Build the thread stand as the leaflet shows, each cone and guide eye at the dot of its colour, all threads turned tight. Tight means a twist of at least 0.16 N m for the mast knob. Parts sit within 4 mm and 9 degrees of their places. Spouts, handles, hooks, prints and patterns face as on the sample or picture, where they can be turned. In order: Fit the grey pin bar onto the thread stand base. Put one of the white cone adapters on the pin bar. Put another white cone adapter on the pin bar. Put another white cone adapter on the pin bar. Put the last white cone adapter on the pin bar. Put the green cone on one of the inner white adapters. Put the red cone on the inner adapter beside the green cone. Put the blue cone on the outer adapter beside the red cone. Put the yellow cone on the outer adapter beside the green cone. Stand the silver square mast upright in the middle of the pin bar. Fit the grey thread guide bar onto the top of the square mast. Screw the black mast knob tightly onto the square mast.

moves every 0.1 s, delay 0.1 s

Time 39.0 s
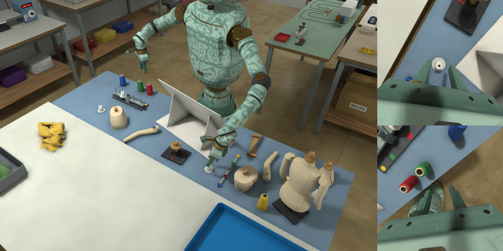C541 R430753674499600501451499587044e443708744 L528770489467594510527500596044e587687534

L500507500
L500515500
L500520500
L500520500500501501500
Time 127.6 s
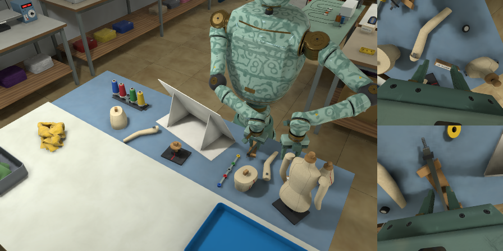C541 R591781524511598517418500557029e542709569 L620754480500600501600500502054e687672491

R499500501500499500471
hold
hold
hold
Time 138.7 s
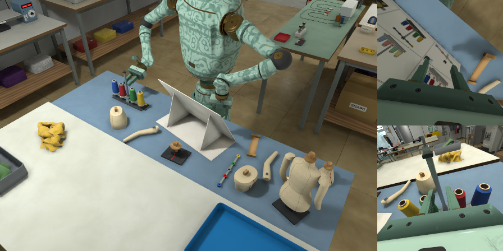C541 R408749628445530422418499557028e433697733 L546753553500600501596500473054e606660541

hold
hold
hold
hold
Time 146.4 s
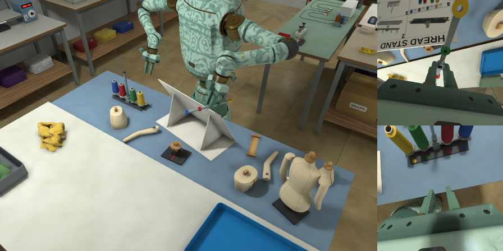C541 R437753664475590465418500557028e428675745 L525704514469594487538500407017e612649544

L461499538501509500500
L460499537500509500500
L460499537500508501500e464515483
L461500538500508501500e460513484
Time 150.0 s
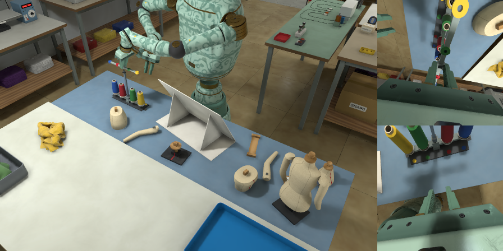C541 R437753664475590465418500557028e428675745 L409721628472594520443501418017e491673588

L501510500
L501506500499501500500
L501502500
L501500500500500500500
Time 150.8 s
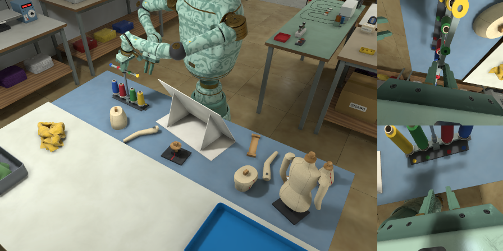C541 R437753664475590465418500557028e428675745 L409725628473594520443501418017e491675589

L500501501
L500503500
L500504500
L501503500
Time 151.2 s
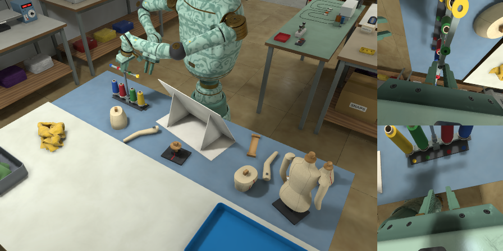C541 R437753664475590465418500557028e428675745 L409726628473594520443501418017e491675589

hold
hold
hold
L500501500500500500520
hold
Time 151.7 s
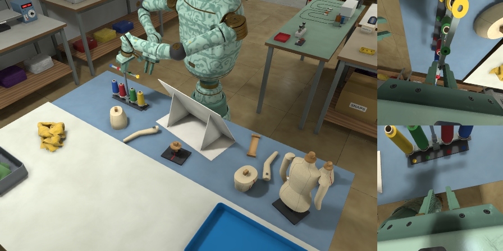C541 R437753664475590465418500557028e428675745 L409727628472594520443501418017e491676589

L500500500
hold
hold
hold
L501489500
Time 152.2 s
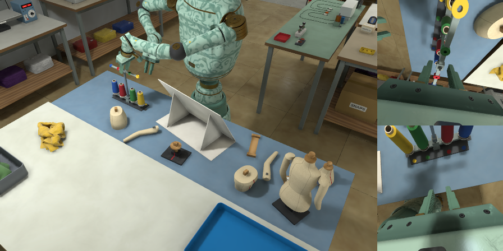C541 R437753664475590465418500557028e428675745 L409727628472594520443501418037e491676589

L502477500
L506469498499500499500
L512468496498500497500
L527481489498500496500
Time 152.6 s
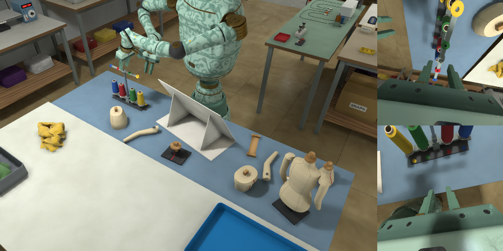C541 R437753664475590465418500557028e428675745 L411717628473595519443500418037e491671585

L541498484498500497500
L548507481498500497500
L550509481498500496500
L549509481498500495500
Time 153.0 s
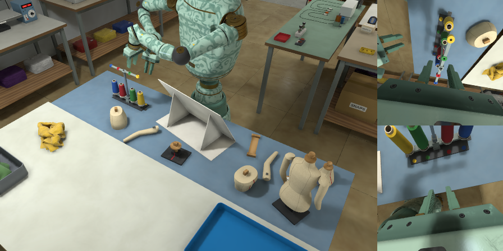C541 R437753664475590465418500557028e428675745 L428715621477596516443500418037e500675567

L549509481498500495500
L550509481498500495500
L550510481498501495500
L549510481498501496500
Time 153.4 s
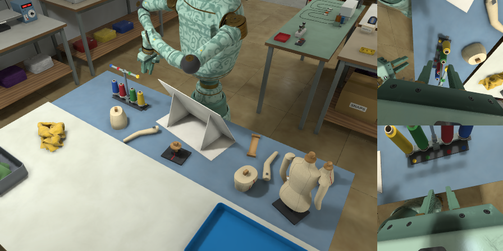C541 R437753664475590465418500557028e428675745 L449719612482598512443500418037e512676553

L549510482498500496500
L549512482498500495500
L549515482498500495500
L548518482497500495500
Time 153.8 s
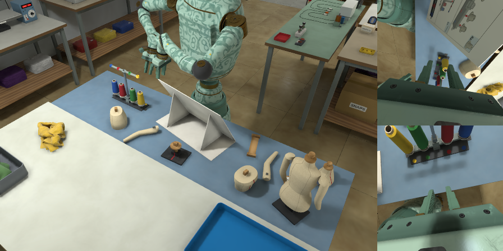C541 R437753664475590465418500557028e428675745 L470724604487599509443500418037e526677542

L546521482497500495500
L545524482498500496500
L543527483498500496500
L542530484497500496500
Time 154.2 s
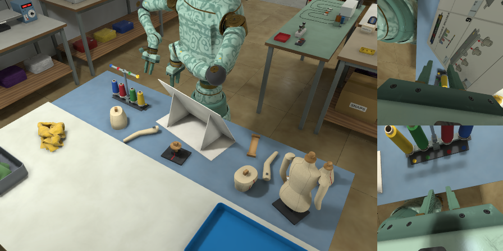C541 R437753664475590465418500557028e428675745 L490733595493600506443501418037e543682537

L539531485497500496500
L536532487498500496500
L532531488498500496500
L524524491498500497500
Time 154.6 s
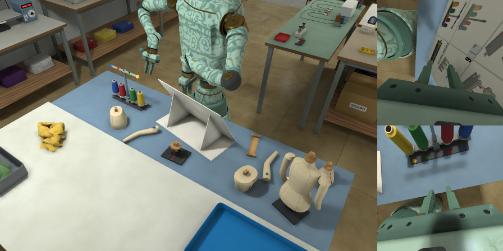C541 R437753664475590465418500557028e428675745 L506747589498600503443501418037e559687536

L516517494
L508509497
L503502499
hold
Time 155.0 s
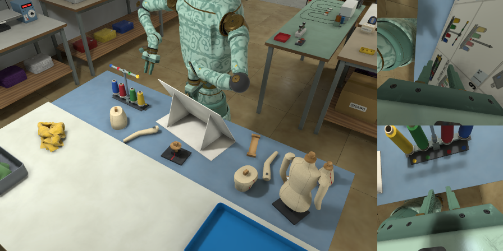C541 R437753664475590465418500557028e428675745 L512754587500600501443501418037e564688536

hold
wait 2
B500501501
B499505503
B498510506
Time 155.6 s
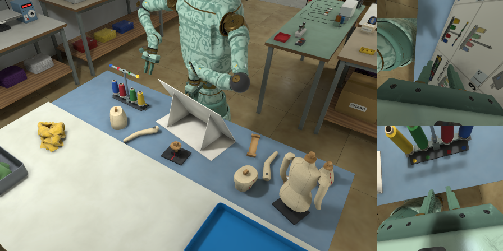C541 R437753664475590465418500557028e428675745 L512753587500600501443501418037e564688536

B498516509
B497522512
B496526515
B495531517
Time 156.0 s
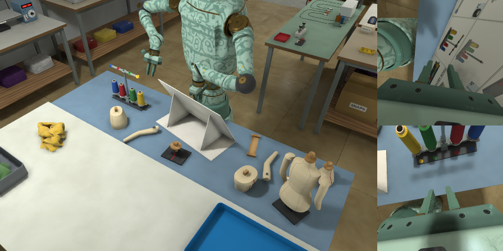C541 R442753657476590464416500555028e431675738 L519753582500600501445501416037e572688532

B495535520
B494540523
B493543525
B492547527
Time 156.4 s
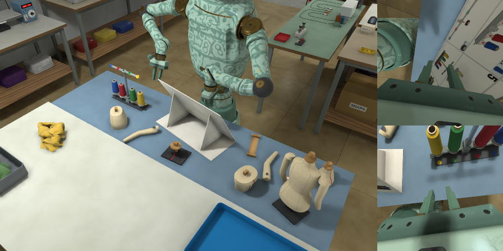C541 R456753638479590463413500549028e441675716 L538754569500600501451501413037e598688522

B492550529
B491552530
B491554531
B491555531
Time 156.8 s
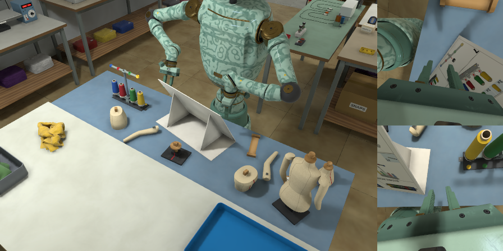C541 R476753616482590461409500541028e454675692 L564754555500600501459501409037e628688514

B491556532
B490557533
B490557533
B491557532
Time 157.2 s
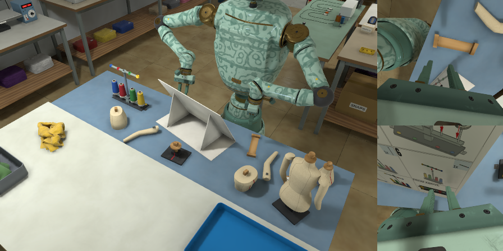C541 R497753597486590460406500533028e467675673 L590754543500600501467501406037e654688508

B491555531
B491553531
B491551530
B492549528
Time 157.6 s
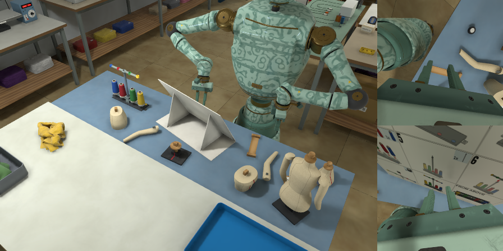C541 R526753575490590459403500522028e490675645 L625754532500600501478501403037e695688504

B493546526
B493542524
B494538522
B495534519
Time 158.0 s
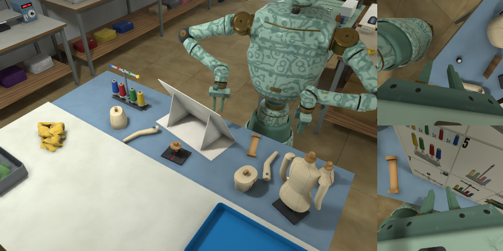C541 R548753562493590458401499515028e506675629 L650754526500600501485501401037e721688504

B496530517
B496525514
B497519511
R499500501 B498514508
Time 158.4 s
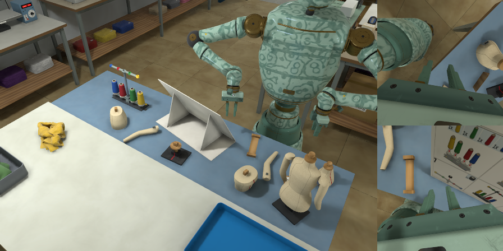C541 R561753555495590458401499510028e514675622 L664754524500600501490501401037e734688505

B499509505
hold
hold
hold
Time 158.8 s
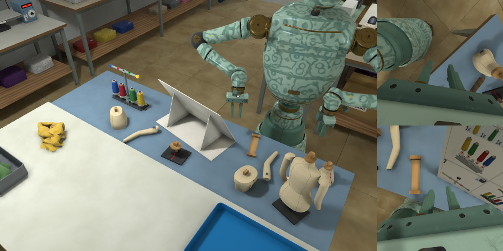C541 R566753552496590458400499508028e518675619 L670754523499600501492501400037e740688505

hold
hold
R510501494502500500500 L507500496
R520503487503500500512 L514500491
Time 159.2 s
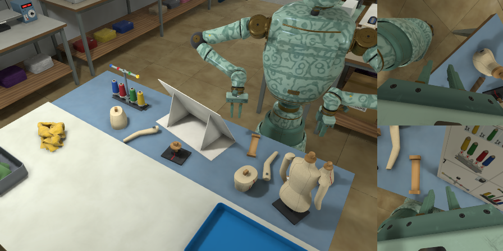C541 R566753552496591458400499509028e518677617 L670754523500600501491501400037e741687505

R530505479505500500500 L523500486
R538507474506500499500 L529500482
R543507472507501499500 L531500481
R544507472508501500500 L529500482
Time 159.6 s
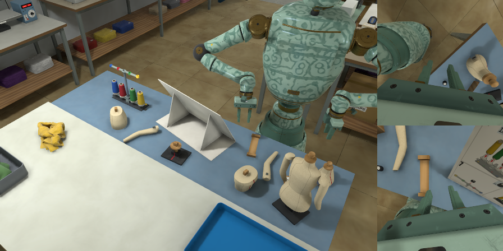C541 R580756542497594465400500509040e526693598 L680754516499600501492501400037e752681510

R544506471507500500500 L522499486
R543506471507500499500 L515500491500500499500
R543507472507500499500 L508500495
R544507471507500499500
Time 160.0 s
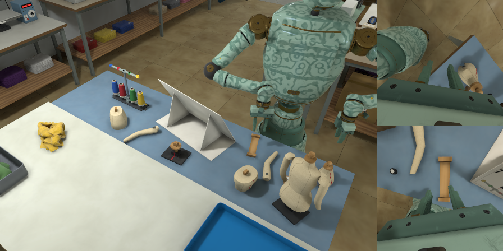C541 R597759531497597475400499510040e537701581 L688754511500600501491501400037e758677513

R544506472507500499500
R544506472507500499500
R543506472507500499500
R543507472507501499500
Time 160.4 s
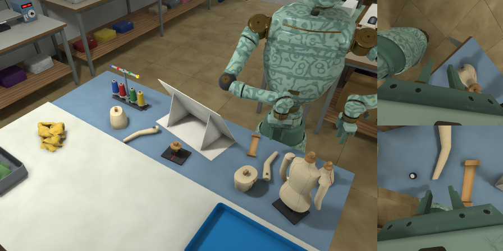C541 R618763516498599488400499510040e561705559 L689754510500600501492501400037e758677513

R539510474506501499500
R533513479506500499500
R519516488504500499500
R507517496502500499500
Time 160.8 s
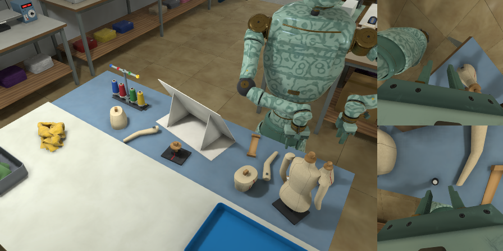C541 R634768506499600499401499510040e580704551 L689754510500600501492501400037e758677513

R500512500
hold
hold
hold
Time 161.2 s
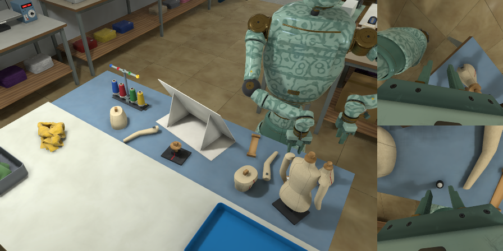C541 R635772505499600500401499510040e581705551 L689754510500600501492501400037e758677513

R500507500
R500515500
R500519500
R500520500
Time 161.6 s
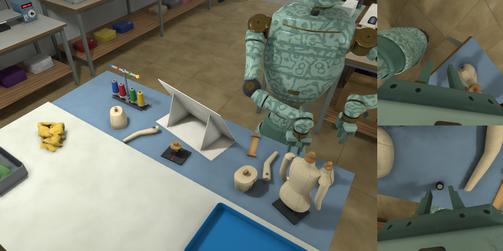C541 R635775505499600500401499510040e582706552 L689754510500600501492501400037e758677513

R500516500
R500511500
R499506500
R500502501
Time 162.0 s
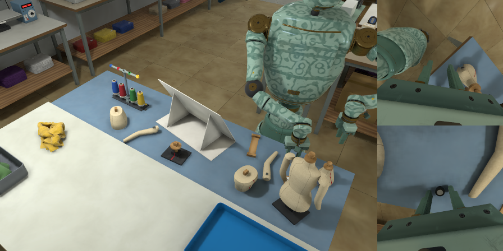C541 R635783505499600500401499510040e586707553 L689754510500600501492501400037e758677513

hold
R500499500500500500460
hold
hold
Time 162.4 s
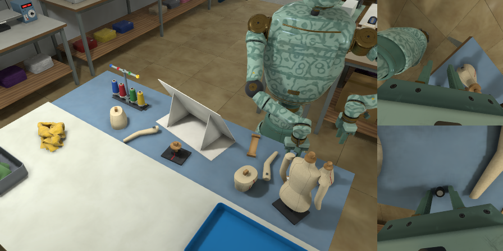C541 R635783505499600500401499510022e586707553 L689754510500600501492501400037e758677513

hold
R500500501
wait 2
R500489500
R499478501500499500500
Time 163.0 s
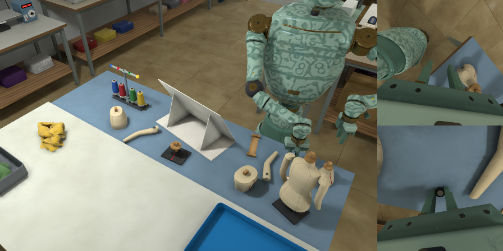C541 R635782505499600500401499510022e585707553 L689754510500600501492501400037e758677513

R494469507500496500500
R487465513501494500500
R477467521501493500500
R470472528501493500500
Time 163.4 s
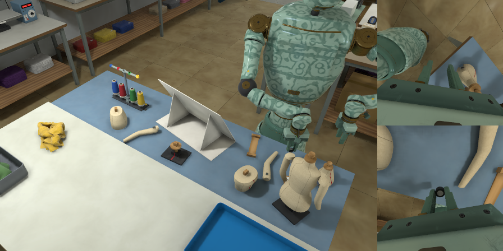C541 R629767510500600499400500503022e572705554 L689754510500600501492501400037e758677513

R468474532501493500500
R467474532501493500500
R467475532501493501500
R467475532501493501500
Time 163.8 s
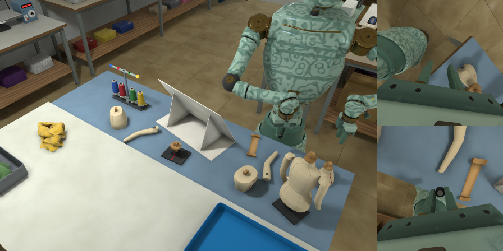C541 R615756524500600499400500492022e553700560 L689754510500600501492501400037e758677513

R467475532501493500500
R467475532502493500500
R469476531502493501500e468483522
R471477528501493501500
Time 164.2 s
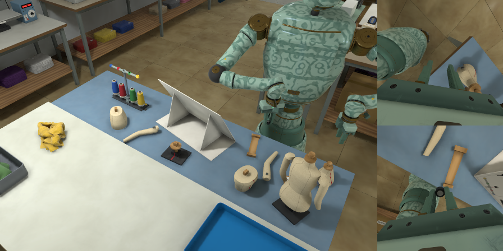C541 R603746536500600499401500483022e540694567 L689754510500600501492501400037e758677513

R478482522501495500500
R485488516501497500500
R492494508
hold
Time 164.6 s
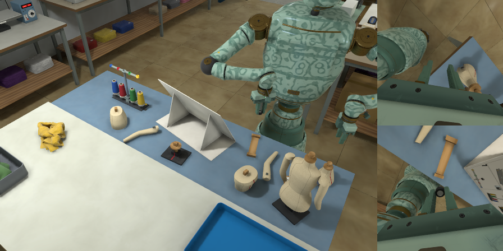C541 R595739545500600500403500477022e531688576 L689754510500600501492501400037e758676513

hold
hold
B500499500
B499496500
B499491500
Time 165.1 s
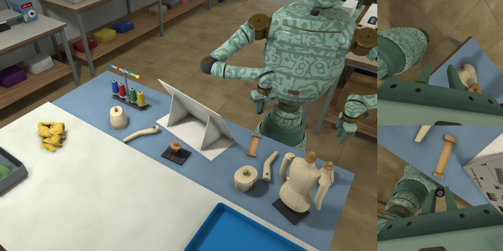C541 R594739545500600500403500477022e529688576 L689754511500600501492501400037e757676514

B498486500
B497481500
B496477500
B496473500
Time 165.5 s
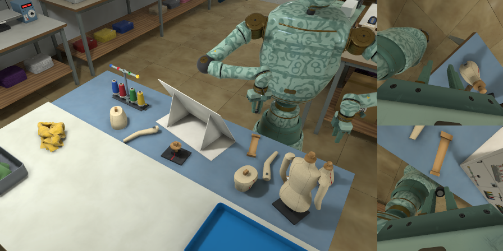C541 R589739548500600500403500477022e525688579 L684754513500600501492501400037e753676516

B496469500
B495465500
B494461500
B494458500
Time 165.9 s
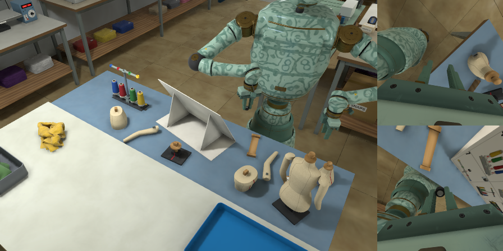C541 R577739555500600500403500477022e513688585 L672754520500600501492501400037e741676523

B493454500
B493451500
B493449500
B492447500
